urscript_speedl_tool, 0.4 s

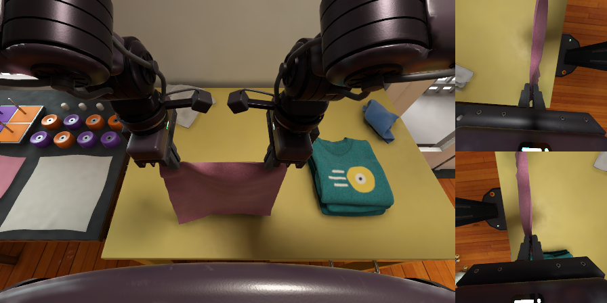R 85 367 222, -11 99 1, 0 -1 100, 4. L -107 367 222, 10 99 0, 0 0 -100, 5. Base. Head 0 56. Camera 1417, 0 83 56, 100 0 0

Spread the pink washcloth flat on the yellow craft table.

speedl(in_tool([0.000, 0.000, 0.000, 0.00, 0.00, 0.00]), a=5) # right
rq_move(240) # right
speedl(in_tool([-0.003, 0.001, 0.001, 0.00, 0.00, 0.00]), a=5) # left
rq_move(239) # left
set_base([0.000, 0.000, 0.000])
set_head([0.00, 0.00])
